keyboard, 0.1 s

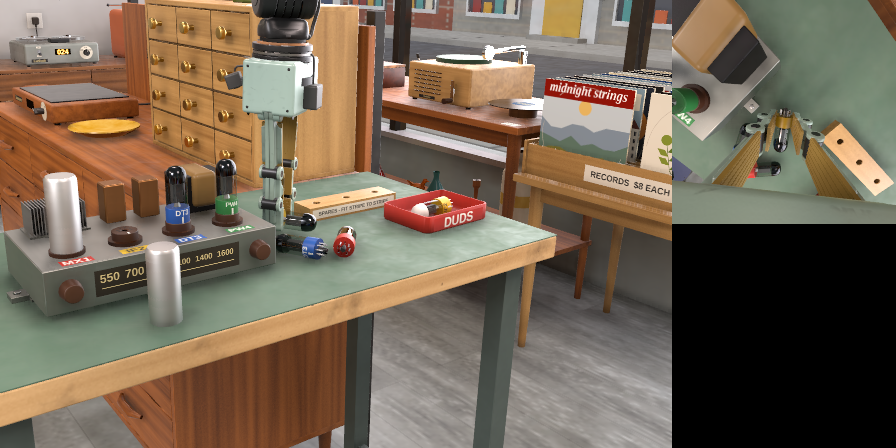R -87 352 1129, -4 100 0, 27 1 96, 29. Camera 393, 1 31 95, 100 -2 0

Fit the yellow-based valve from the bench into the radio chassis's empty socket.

> f4 x29
